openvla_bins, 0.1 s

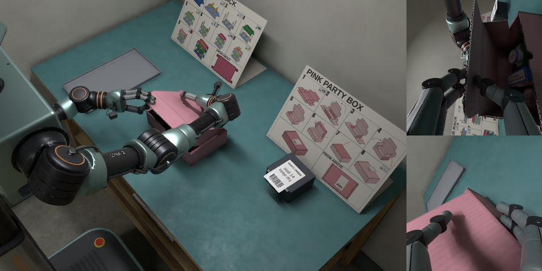R -37 -127 1535, -49 -16 86, 78 36 51, 72, tips 0 -44 146, 12 42 147, -12 50 146. L -177 -111 1424, 100 4 0, -3 66 75, 0, tips 0 5 143, 12 -11 147, -12 -7 146. Base. Camera 1231, 0 -62 -79

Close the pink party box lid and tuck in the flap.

128 128 128 128 128 128 120 128 128 128 128 128 128 128 126 128 130 129 134 140 137 119 0 128 129 129 128 128 128 128 128 128 128 128 128
